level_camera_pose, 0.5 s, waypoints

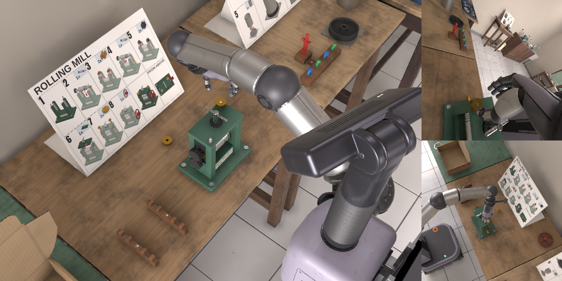R 26 1001 906, -1 100 6, 100 1 3, 42, tips 12 12 104, 18 67 105, 3 67 106, -10 67 103. Base. Camera 1241, 0 81 59, 100 0 0
R507750476499600506600501503042t500500500i500500500m500500500r500500500 B500500500

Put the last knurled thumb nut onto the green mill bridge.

R500752493476590535587504548042
